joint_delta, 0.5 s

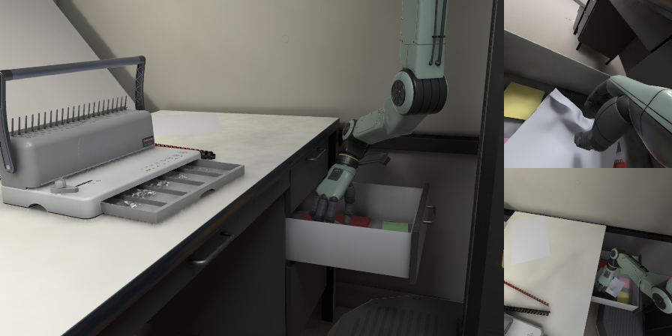R joints 54 -7 76 28 -88 -126, 276 -132 72, -3 -6 -100, 41 91 -7, 58, tips 19 18 149, 28 94 150, 5 95 150, -16 95 146. Torso joints 584. Camera -13 1172 619, 37 -89 -27, -92 -38 -3

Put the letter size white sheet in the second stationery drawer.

R501527407512551461499t500500500i500499500r500500500
